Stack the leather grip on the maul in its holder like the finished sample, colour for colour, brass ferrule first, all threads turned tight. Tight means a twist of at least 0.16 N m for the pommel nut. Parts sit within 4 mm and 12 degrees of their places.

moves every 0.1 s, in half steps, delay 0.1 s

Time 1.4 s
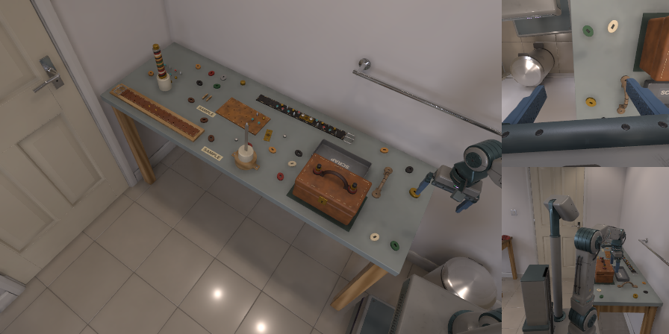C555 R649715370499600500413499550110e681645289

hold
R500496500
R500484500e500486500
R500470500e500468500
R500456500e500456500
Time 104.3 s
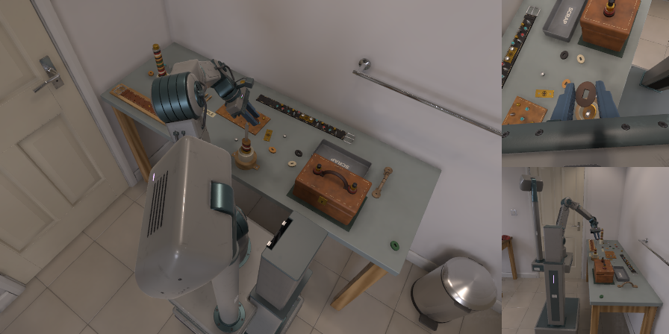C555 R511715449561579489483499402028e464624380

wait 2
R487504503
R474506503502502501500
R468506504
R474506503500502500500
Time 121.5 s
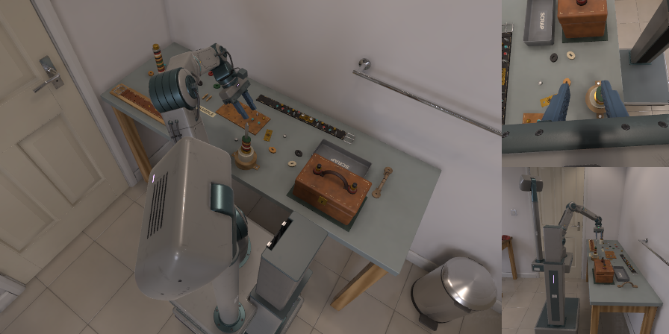C555 R508715459552579466445500416043e459636399

R540592521500516500500
R532600519500512500500e502562563
R531602517500512500500
R531602517501510498500
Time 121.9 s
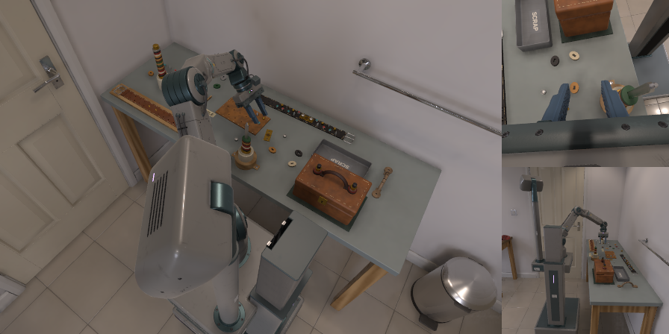C555 R517731464546579460435500424043e461647413

R531602517502510499500
R529600516502510501500
R527594516502512501500
R525584515500510500500
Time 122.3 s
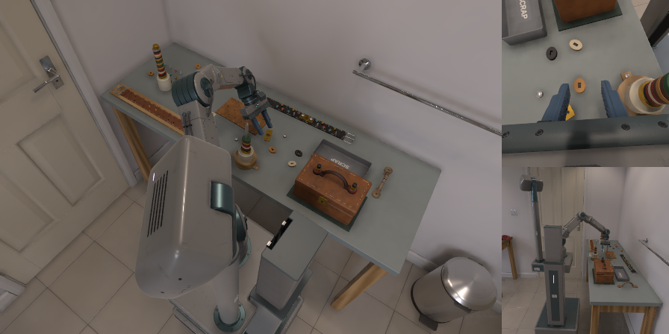C555 R524752467543579456429500430043e464661424

R520562510500506500500
R511538505500504500500
R505516503
R502506501
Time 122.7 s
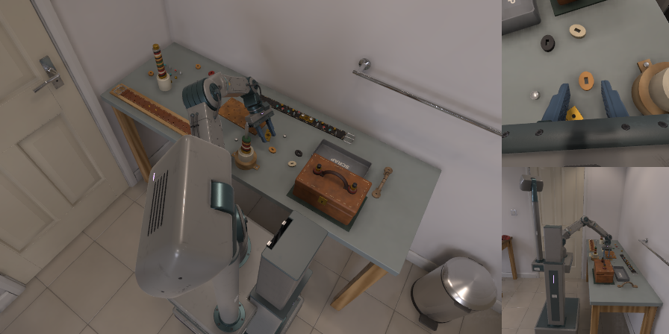C555 R528766469541579453425500434043e469672431

R500500500
hold
hold
hold
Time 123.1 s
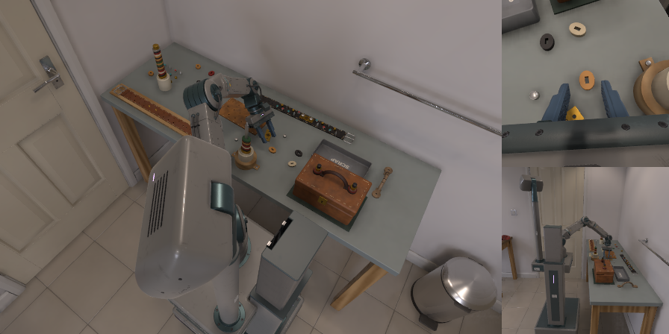C555 R528767469541579453425500434043e469673431

R509518488
R519536476
R522546471
R521542477
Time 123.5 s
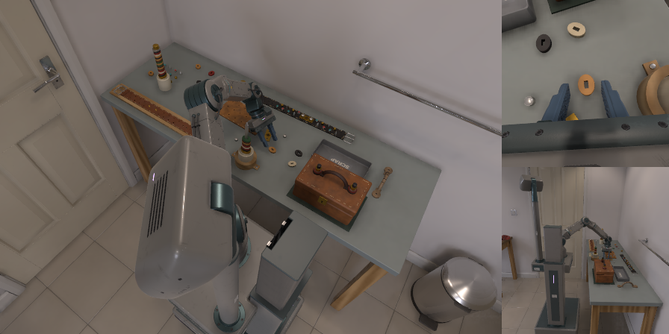C555 R530771466541579453425500434043e469674432

R513534483
R507526489e497516505
hold
R501504498
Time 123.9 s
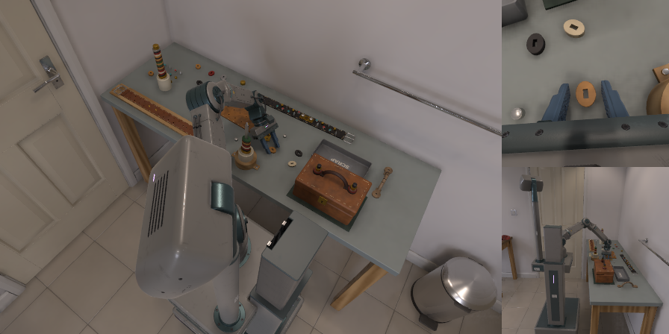C555 R533778463541579453425500434043e470677433

hold
R502500501500500500478
hold
hold
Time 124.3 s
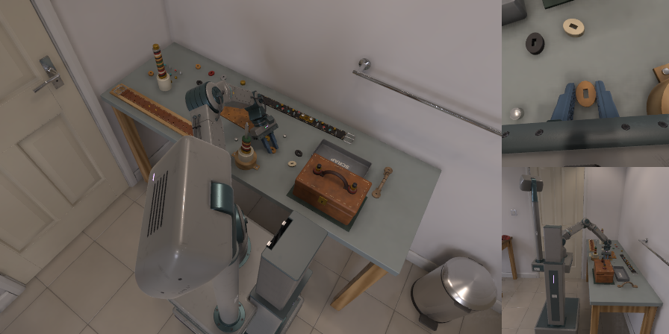C555 R533778463540579453425500434027e470677433

hold
R501500498500500500492
hold
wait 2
R495478505500500500490
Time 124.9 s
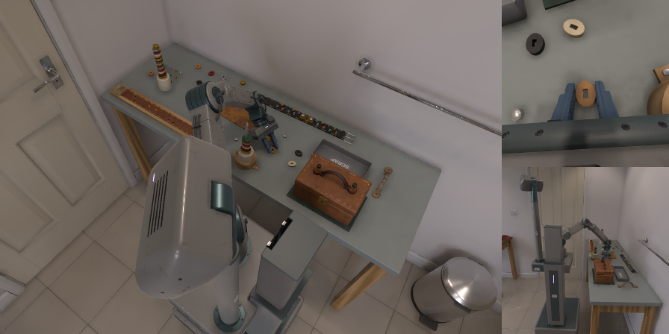C555 R533778463541579453425500434027e470677433

R490452508
R486430505502498501500
R482420497500496500500
R476408487500494500500
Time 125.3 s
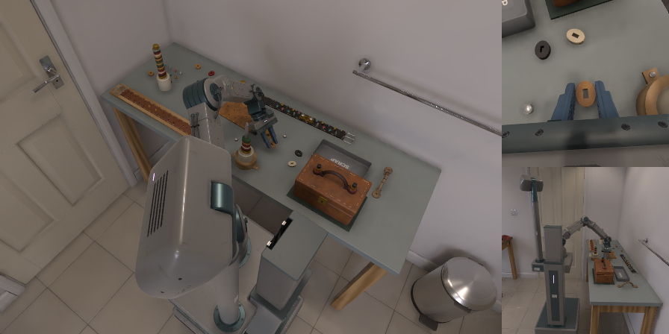C555 R531768464541579454425500433026e469672431

R475402479500492500500
R474400474500492500500
R474400472498490499500
R472402474498490499500e477434438
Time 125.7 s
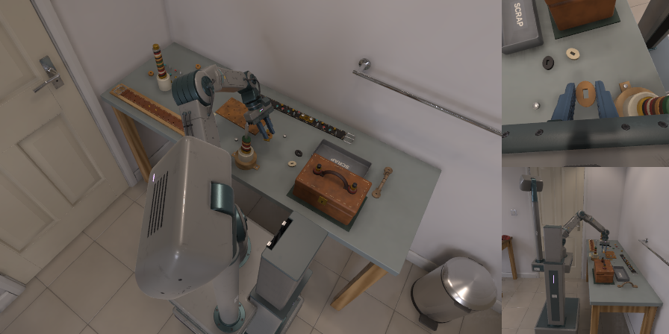C555 R526748460544579457429500429026e465656421

R470402471498490499500e480436435
R467406468500488500500e484436429
R462412463500488500500
R458424457500486500500
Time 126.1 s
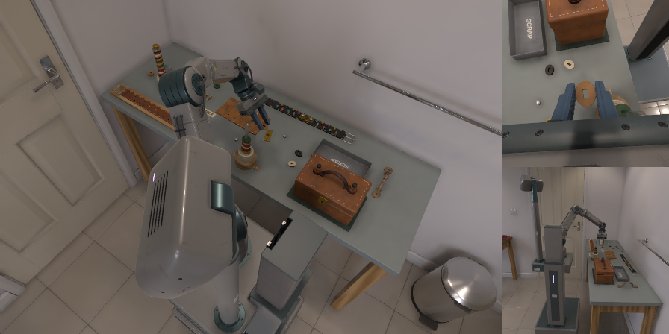C555 R519728454547579461436501423026e461642407

R455438459498484499500
R463456467498488499500
R475470477498492499500
R489486489
